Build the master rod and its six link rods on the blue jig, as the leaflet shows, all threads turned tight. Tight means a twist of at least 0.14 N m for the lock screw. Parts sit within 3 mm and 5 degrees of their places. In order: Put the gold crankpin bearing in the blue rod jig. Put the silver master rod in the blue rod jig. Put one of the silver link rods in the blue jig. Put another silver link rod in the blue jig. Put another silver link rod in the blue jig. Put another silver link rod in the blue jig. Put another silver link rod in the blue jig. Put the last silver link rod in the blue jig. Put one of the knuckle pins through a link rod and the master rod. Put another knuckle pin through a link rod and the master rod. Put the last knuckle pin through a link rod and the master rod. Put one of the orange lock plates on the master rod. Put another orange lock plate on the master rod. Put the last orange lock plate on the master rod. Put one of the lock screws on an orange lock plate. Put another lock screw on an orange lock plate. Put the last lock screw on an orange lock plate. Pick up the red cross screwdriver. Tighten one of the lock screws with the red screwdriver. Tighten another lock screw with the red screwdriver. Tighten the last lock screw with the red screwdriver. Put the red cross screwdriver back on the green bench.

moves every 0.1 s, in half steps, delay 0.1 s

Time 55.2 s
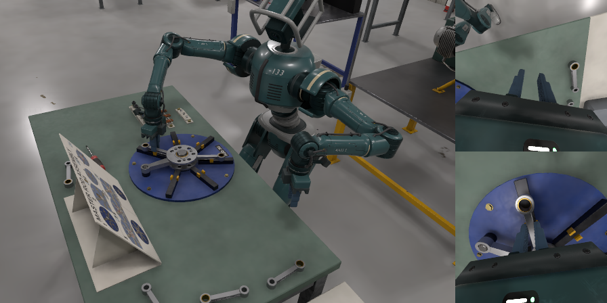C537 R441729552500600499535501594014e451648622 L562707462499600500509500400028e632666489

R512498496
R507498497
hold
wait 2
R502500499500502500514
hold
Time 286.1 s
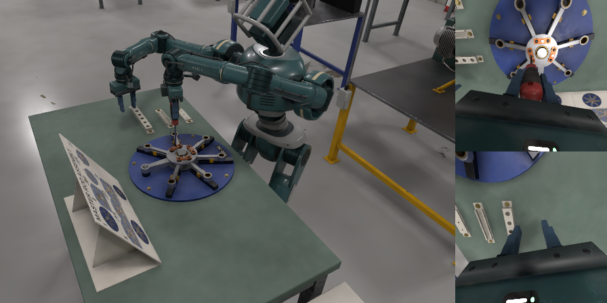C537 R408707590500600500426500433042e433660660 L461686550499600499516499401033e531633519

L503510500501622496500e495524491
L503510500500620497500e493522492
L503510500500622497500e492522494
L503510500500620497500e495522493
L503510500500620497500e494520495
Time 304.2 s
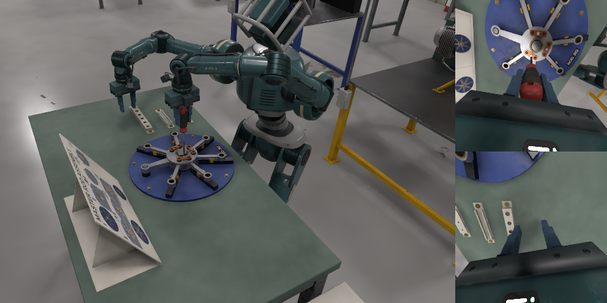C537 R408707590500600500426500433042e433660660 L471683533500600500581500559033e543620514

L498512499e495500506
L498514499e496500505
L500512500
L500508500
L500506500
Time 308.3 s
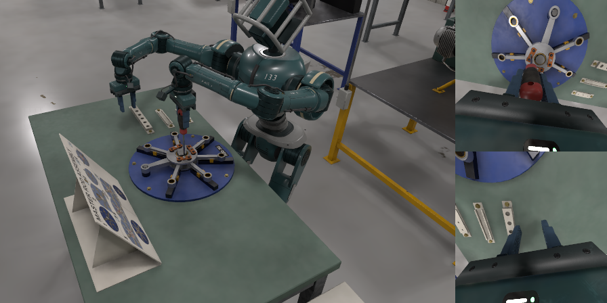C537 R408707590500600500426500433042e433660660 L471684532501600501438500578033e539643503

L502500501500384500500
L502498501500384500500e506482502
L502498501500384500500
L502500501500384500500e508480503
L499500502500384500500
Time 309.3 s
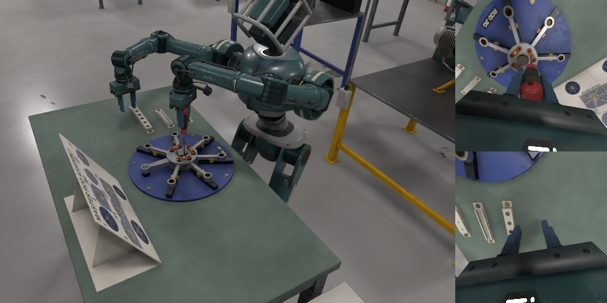C537 R408707590500600500426500433042e433660660 L471684533499600500462500408033e541634505

L499498502500384500500
L500500500502384501500e503478512
L498500499502384501500
L498498499500384500500e502476517
L498498499500384500500
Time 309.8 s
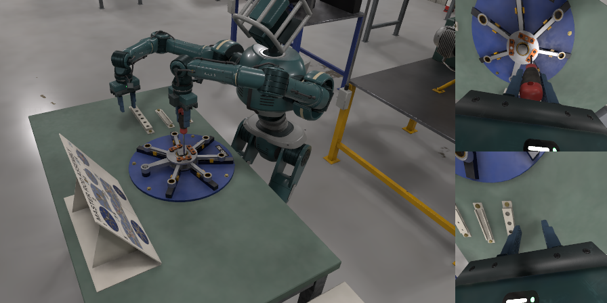C537 R408707590500600500426500433042e433660660 L471684533500600500573500432033e542628508

L498500499499384502500e502476520
L498504499500384500500
L500506497500392500500e501480518
L500510497499432502500
L500512500499484502500
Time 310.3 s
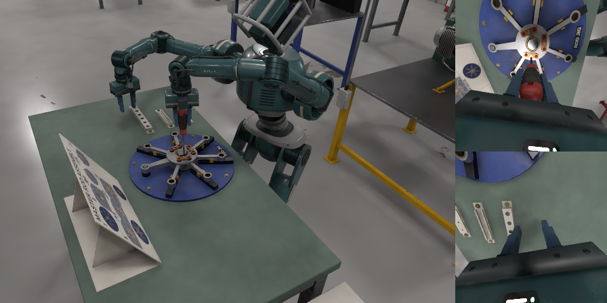C537 R408707590500600500426500433042e433660660 L471685533501600499596500527033e542623513

L502510501500546500500
L500508500501594498500e498522480
L502508501501616498500e498524480
L500508503500622500500e498526480
L502508501500622500500e496528479
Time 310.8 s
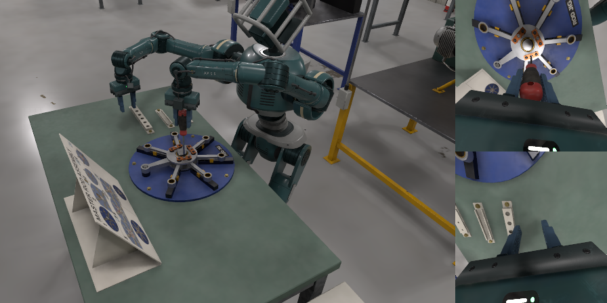C537 R408707590500600500426500433042e433660660 L471686533500600499594500465033e542625511

L502508501501622498500e496530479
L502508501501622498500e497528482
L502508501501622498500e498528483
L502508501501622498500e497526485
L502508501501620498500
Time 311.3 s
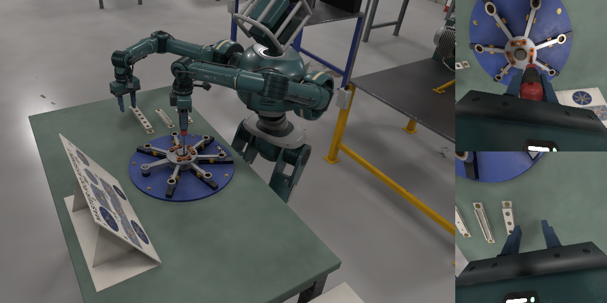C537 R408707590500600500426500433042e433661660 L471686533499600499509499400033e542631506

L502508501501620498500
L501508498501622498500e494528488
L501508498501622498500e495524491
L501508498501620498500e496522492
L500508500500622497500e494522495
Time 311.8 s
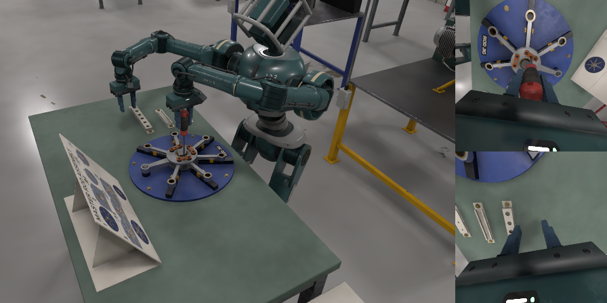C537 R408707590500600500426500433042e433660660 L471686533499600500414499448033e541637503

L500508500500620497500e494524495
L498508499501620498500e494522495
L498508499501620498500e495518496
L498508499501620498500
L499508502500622497500
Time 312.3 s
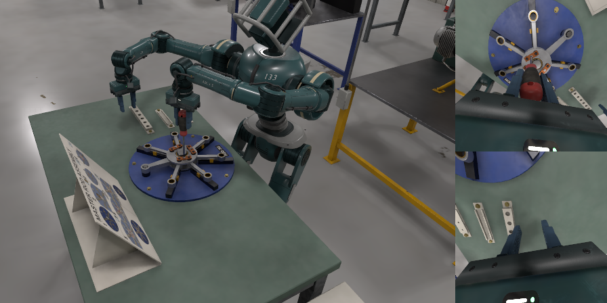C537 R408707590500600500426500433042e433660660 L471686532500600500416500554033e540642503

L499508502500622497500e496518499
L500508500501612498500e496514499
L498508499501570498500e500512497
L500508500501526498500
hold
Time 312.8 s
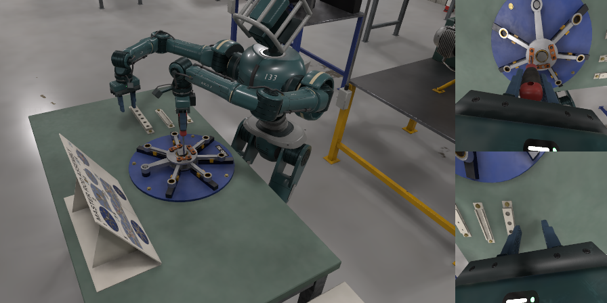C537 R408707590500600500426500433042e433660660 L471686532501600500486500599033e538645503

L500508500
L500506500
L500498500501494498500
L500490500501478498500
L502488501502440501500
L503492500502404501500e506486499
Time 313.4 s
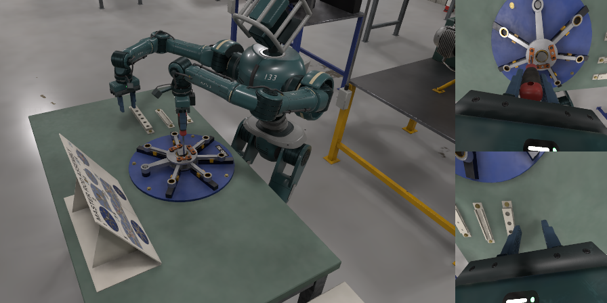C537 R408707590500600500426500433042e433660660 L471685532501600500480500598033e538645503

L501498498500388500500e507482501
L501498498500384500500
L502500501500384500500
L502500501500384500500e506482502
L502500501500386500500
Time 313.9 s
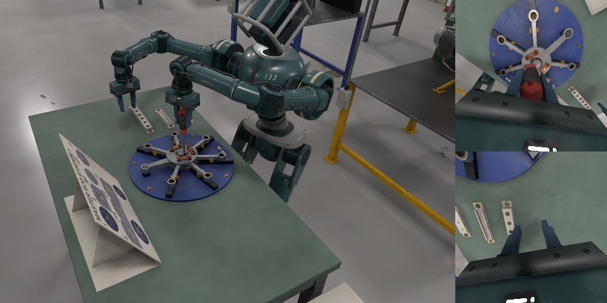C537 R408707590500600500426500433042e433660660 L471685532500600501406500534033e540641503

L502498501500384500500
L500500503500384500500e505480507
L499500502499384502500
L500500503500384500500
L500498500502384501500e504478508
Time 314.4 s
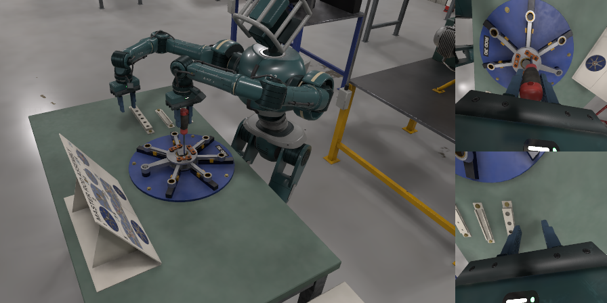C537 R408707590500600500426500433042e433660660 L471685533499600500426499432033e541636504

L497498500502384501500
L499498502500384500500e503476512
L499500502500384500500
L498500499500384500500e503476515
L498500499500384500500
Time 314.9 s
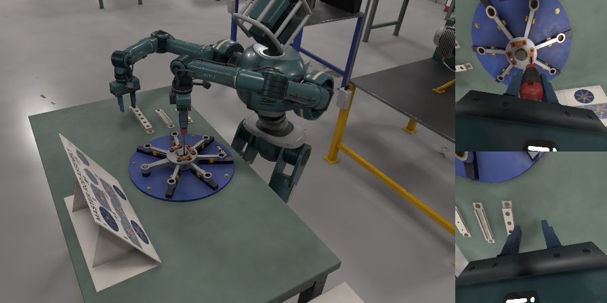C537 R408707590500600500426500433042e433660660 L471684533499600500527500404033e542630507

L498498499500384500500
L498500499500384503500e503476515
L498500499499384502500
L500502500500384500500e501476521
L501506498502392501500
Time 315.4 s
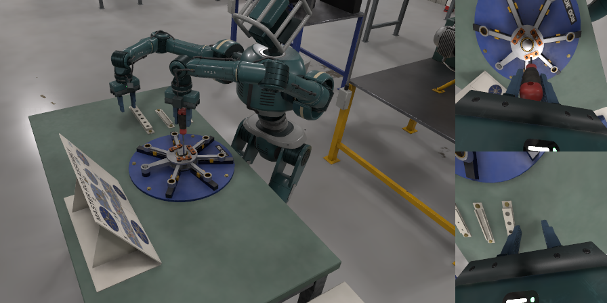C537 R408707590500600500426500433042e433660660 L471685533500600499598500480033e542624511

L500510497499434502500
L500514500500486500500
L499510502500546500500
L500508503500594500500e498520483
L502508501501616498500e499522482
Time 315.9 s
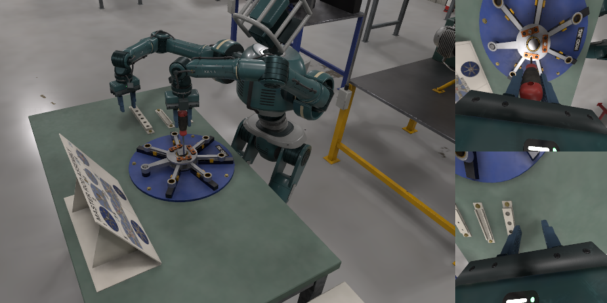C537 R408707590500600500426500433042e433660660 L471686533500600499599500517033e542623513

L502508501501620498500e498526480
L502508501501622498500e497528478
L502508501501620498500e498528480
L502508501501620498500e498528480
L502508501501620498500e497528482
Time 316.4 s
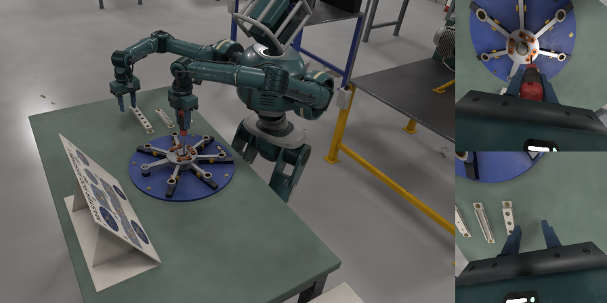C537 R408707590500600500426500433042e433660660 L471686533499600499560499420033e542628508

L502508501501622498500e498528483
L503508500501622498500e497528485
L503508500501620498500e496528486
L502508501501622498500e494530488
L500508500501622498500e495526491
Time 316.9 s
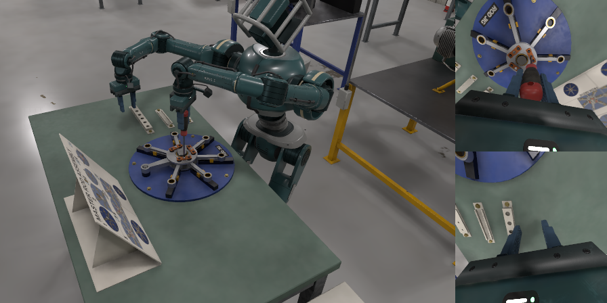C537 R408707590500600500426500433042e433660660 L471686533498600500456499410033e542635504

L500508500501622498500e496522492
L500508500501622498500e496524492
L500508500501620498500e491524495
L498508499501622498500e494524495
L498508499501620498500e492522497
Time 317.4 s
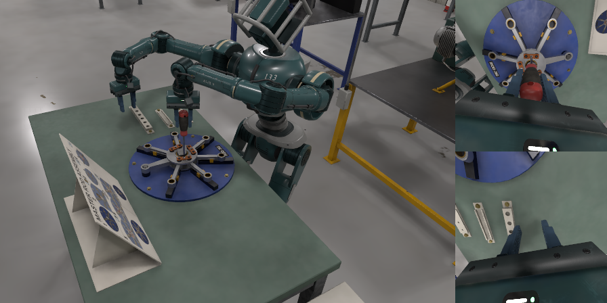C537 R408707590500600500426500433042e433660660 L471686533499600500400499502033e540640503

L498508499501620498500e495520496
L500508500501622498500e494518498
L499508502501622498500e493518499
L499508502500614497500e494516501
L499508502501570498500
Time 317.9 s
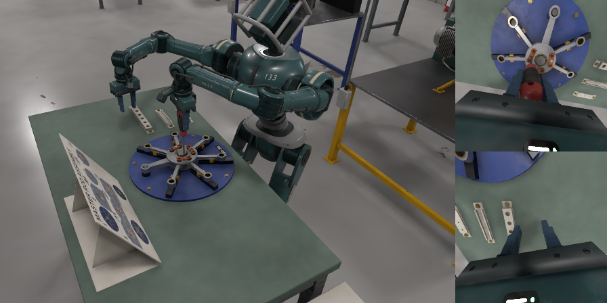C537 R408707590500600500426500433042e433660660 L471686532500600500458500591033e539644502

L500508500501528498500
hold
hold
L500498500500492500500
L500490500502476501500
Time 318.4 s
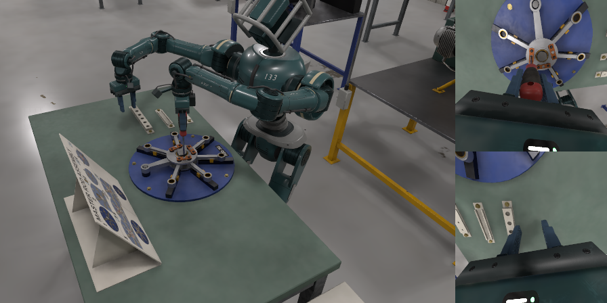C537 R408707590500600500426500433042e433660660 L471686532501600500488500599033e538645503

L500488500502440501500
L503492500500404500500e504486501
L503498500500388500500e507482501
L501498498500384500500
L502500501502384501500
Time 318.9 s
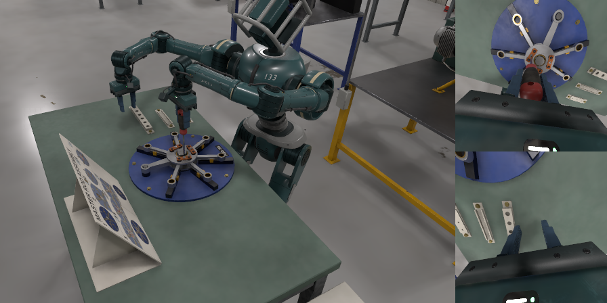C537 R408707590500600500426500433042e433660660 L471685532500600500438500578033e539642503

L502500501502384501500e507482501
L502500501500384500500
L502498501500384500500
L500500503500384500500e505480507
L500500500500382500500
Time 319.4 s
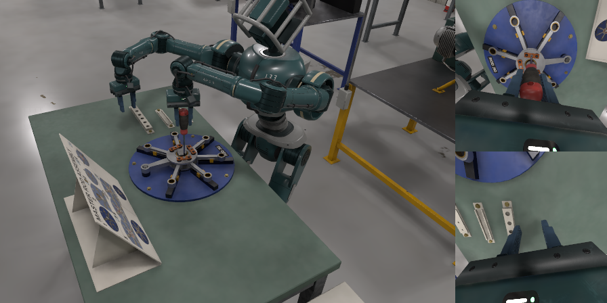C537 R408707590500600500426500433042e433660660 L471685533499600501404500470033e541638503

L499498502500384500500
L499500502502384501500e504478508
L499500502502382501500
L499498502500384500500
L499498502500384500500e502476514
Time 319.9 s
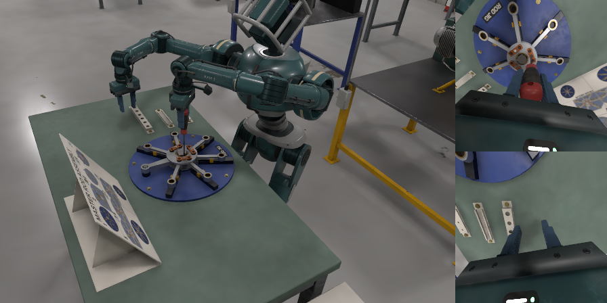C537 R408707590500600500426500433042e433660660 L471685533499600500484500401033e542633505

L498500499500384500500
L498500499499386502500e503476515
L498500499500386500500
L500498500502384501500e502476520
L498500499500384503500
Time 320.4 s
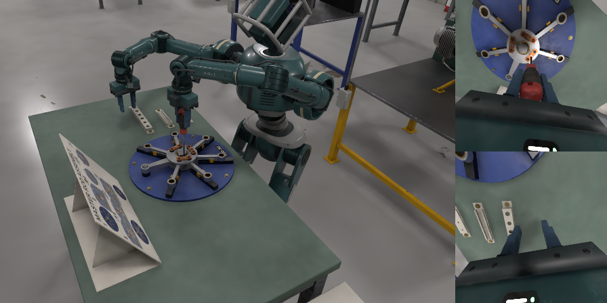C537 R408707590500600500426500433042e433660660 L471685533500600499580499440033e542627509

L498502499499384502500e501476521
L498506499500392500500
L500510500500432500500
L500514500500484500500
L502510501500544500500e499508492
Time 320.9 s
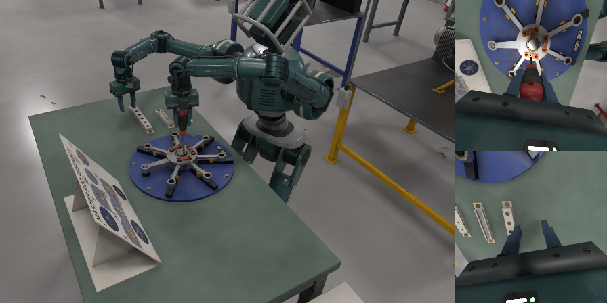C537 R408707590500600500426500433042e433660660 L470686533501600499595500530033e542622514

L502508501500592500500e498518483
L502508501501612498500e499524479
L500508500501616498500e497528478
L502508501501618498500e497528478
L502508501501616498500e498528480
